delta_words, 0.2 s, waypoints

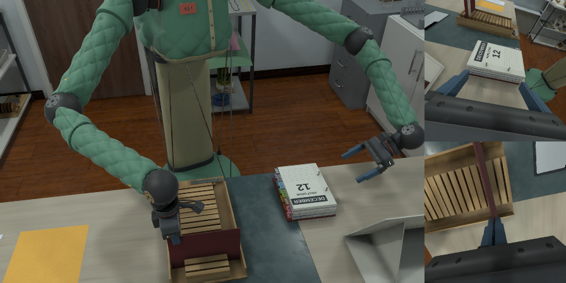R -132 864 663, 8 100 1, 14 0 -99, 2. L 454 885 964, -84 54 -10, -12 0 99, 110. Base. Camera 1012, -2 62 79, 100 3 0

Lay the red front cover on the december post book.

R up 20 tipright 1 close 2 L right 0 B499500500
